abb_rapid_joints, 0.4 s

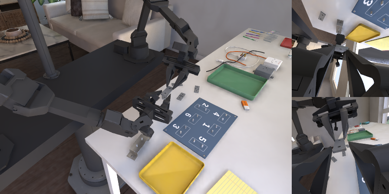R joints 36 49 69 109 58 57, 485 48 171, 0 100 -1, 100 0 0, 37. L joints 26 27 81 57 59 -89, 484 97 188, -1 -80 -60, 100 -1 0, 24. Camera 731 -447 613, -43 64 -63, 83 56 1
T_ROB_R: MoveAbsJ [36.4,48.6,69.4,108.8,58.4,56.8], vmax, fine, tool0;
T_ROB_R: g_MoveTo 37.0;
T_ROB_L: MoveAbsJ [26.3,26.9,80.6,57.0,59.3,-89.4], vmax, fine, tool0;
T_ROB_L: g_MoveTo 23.9;

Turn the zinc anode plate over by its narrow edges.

T_ROB_R: MoveAbsJ [36.5,48.8,69.3,109.0,58.4,56.6], vmax, fine, tool0;
T_ROB_R: g_MoveTo 14.2;
T_ROB_L: MoveAbsJ [26.2,26.9,80.6,56.8,59.2,-89.4], vmax, fine, tool0;
T_ROB_L: g_MoveTo 13.9;
